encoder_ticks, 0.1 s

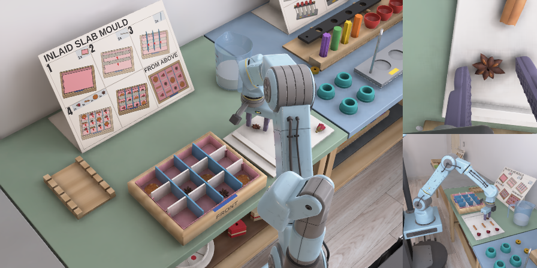R joints 35 32 3 97 -18 59 16, 501 -284 804, 0 0 -100, -89 -45 0, 41. Torso joints 339. Base. Camera -341 642 2014, 53 -46 -71, -65 -76 0
2441,2416,2078,3154,1847,2718,2233,41,339,0,0,2048

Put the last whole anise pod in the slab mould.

2444,2418,2077,3160,1850,2707,2233,41,339,0,0,2048
